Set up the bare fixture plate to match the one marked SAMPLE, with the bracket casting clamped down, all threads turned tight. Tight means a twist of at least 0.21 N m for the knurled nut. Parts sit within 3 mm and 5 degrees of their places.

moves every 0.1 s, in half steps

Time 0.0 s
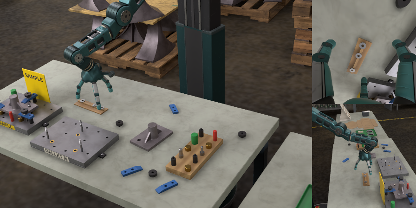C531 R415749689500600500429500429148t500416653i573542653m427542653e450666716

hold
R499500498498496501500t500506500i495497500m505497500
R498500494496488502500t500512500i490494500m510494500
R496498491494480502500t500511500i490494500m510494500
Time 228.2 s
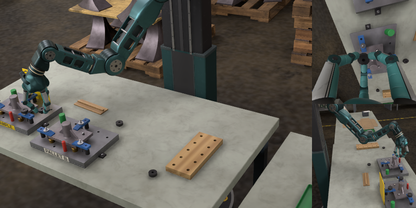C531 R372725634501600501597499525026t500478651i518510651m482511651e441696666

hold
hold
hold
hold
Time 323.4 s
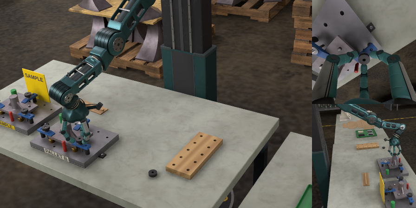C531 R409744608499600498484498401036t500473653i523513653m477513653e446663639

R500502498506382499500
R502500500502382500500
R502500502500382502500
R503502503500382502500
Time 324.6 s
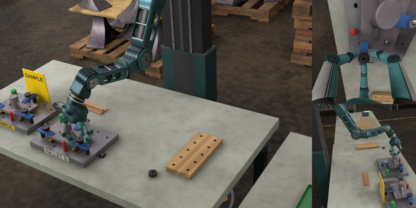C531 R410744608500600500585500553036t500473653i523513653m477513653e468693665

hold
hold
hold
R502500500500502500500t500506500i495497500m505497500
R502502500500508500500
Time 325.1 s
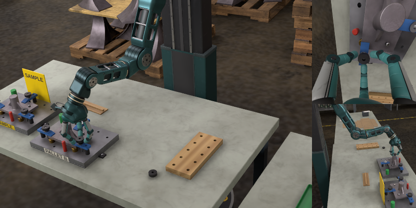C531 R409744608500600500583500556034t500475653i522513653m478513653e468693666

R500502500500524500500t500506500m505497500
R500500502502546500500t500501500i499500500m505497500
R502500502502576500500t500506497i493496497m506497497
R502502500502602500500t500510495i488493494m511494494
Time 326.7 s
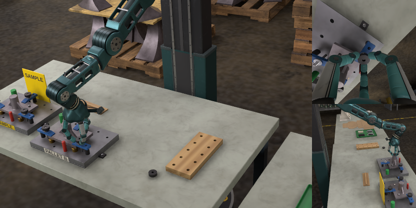C531 R409745608496600497440495420025t500479653i518510652m482511653e443662640

R500498502499618494500m516490491
R500500502500618492500
R500500500503618493500
R502500500501618496500
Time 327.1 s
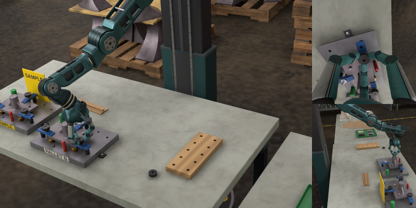C531 R409745608499600500400499491025t500479653i518510652m482510652e440665647

R502500502500618498500
R502500502498618500500
R502500502498618500500
R502500502498620502500
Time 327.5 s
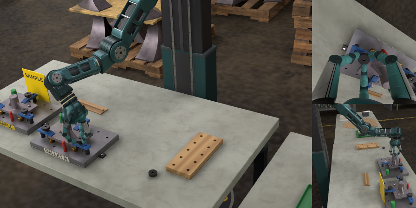C531 R409745608501600501426500567025t500479653i518510652m482510652e448681659

R502500502498620502500
R502500502498620502500
R502500500500618502500
R502500500501616504500
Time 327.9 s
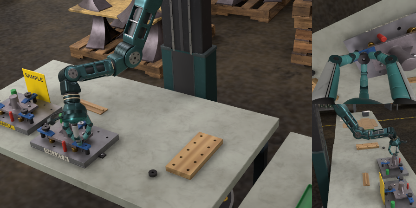C531 R409745608502600501501499600025t500478653i518510652m482510652e460690667

R502500500499598504500
R502498500499574504500
R502498500498542502500
Ri485490492m515490491
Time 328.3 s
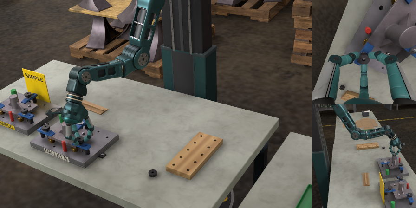C531 R409745608501600500552499585025t500478653i518511652m482510652e466693668

Ri485490492m515490492
R502498500501500504500i485490492m515490491
Ri485490492m515490491
Ri485490492m515490492
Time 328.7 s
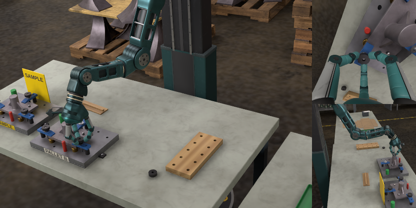C531 R409745608500600500553500585025t500478653i518511652m483510652e466693668

Rt500511495i489492494m511492494
R500498500500498502500t500504498i496497498m504497498
R500498500500492500500t500499500i501500500m499500500
R500498500500476500500t500499500m499501500
R500500500500454502500t500499500i501501500m498501500
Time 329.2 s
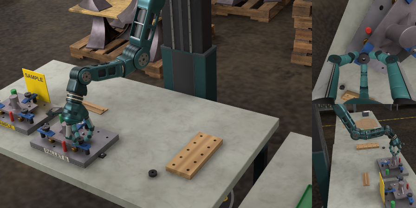C531 R410745608501600500547500588029t500476653i520512653m481511652e466693668

R500500500500424502500t500498500i501501500m498501500
R500500500500398500500t500497500i503502500m497502500
R498500500500384500500t500497499i502501499
R498500498500382500500
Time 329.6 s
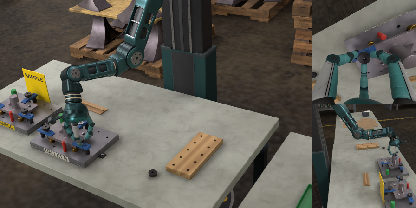C531 R410745608500600501484499599035t500473653i523513653m479512652e459690666

R498500498500382498500t500499500
R498498498500382498500t500501500
R498498500500382498500m499501500
R500498500500382500500i500500501
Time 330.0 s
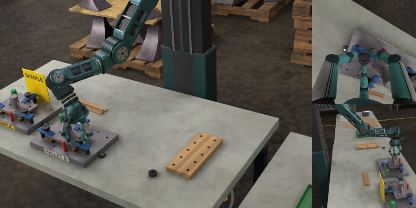C531 R410745608500600500416500554036t500473653i523513652m478513652e447679657

R500498500500382500500
R500498498498382502500
R502498500497382505500
R504500501497382507500
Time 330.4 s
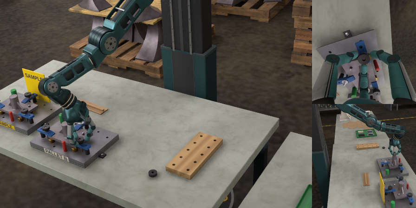C531 R409745608498600498403497474036t500473652i523513653m477513652e440664646

R504500501499382506500
R502500500503382505500
R502500498507382503500
R500500498508382498500
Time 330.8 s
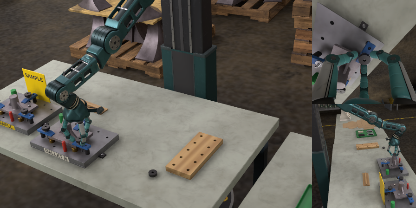C531 R410745608498600497454496411036t500473652i523513653m477513652e444662639

R500500498508382498500
R500502498506384499500
R502502500502382500500
R502500500500382500500
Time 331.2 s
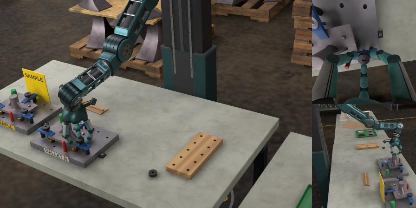C531 R409745607501600500535499406036t500473652i523513653m477513652e454673642

R503500503500382502500
R500502502498382502500
R500502502498382500500
R500502502500382500500
